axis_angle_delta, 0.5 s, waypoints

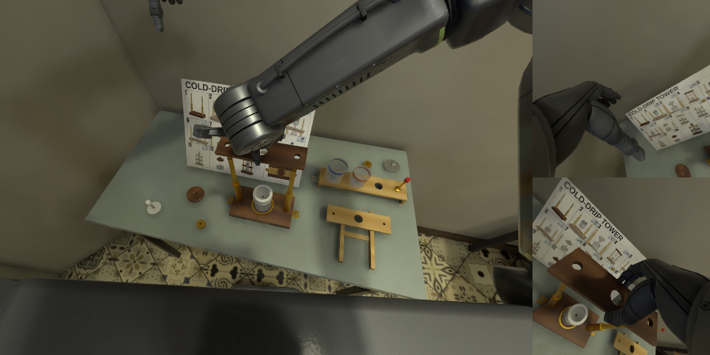R 419 32 310, 0 -1 -100, 98 -18 0, 51, tips 12 7 105, 20 70 105, 5 71 105, -9 36 47, -18 35 43. L 537 191 517, 0 0 -100, -100 0 0, 81, tips 13 10 103, 18 -89 104, 3 -90 105, -11 -90 102, -24 -88 86. Base. Head 3 59. Camera 122 6 680, 52 2 -85, 5 -100 0

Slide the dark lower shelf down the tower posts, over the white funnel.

right position: 0.0 0.2 -1.2; rotation: 0.52 -0.10 0.85 0.8; gripper: 3.6; thumb: 0.2 2.2 -0.3; index: -0.1 -1.2 -0.1; middle: -0.1 -1.1 -0.2; ring: 0.1 -0.1 0.1; little: 0.0 0.0 0.0
left position: 0.0 -0.2 0.0; rotation: 0.98 0.15 -0.12 0.1
base: 0.0 0.0 0.0
head: 0.0 -0.1
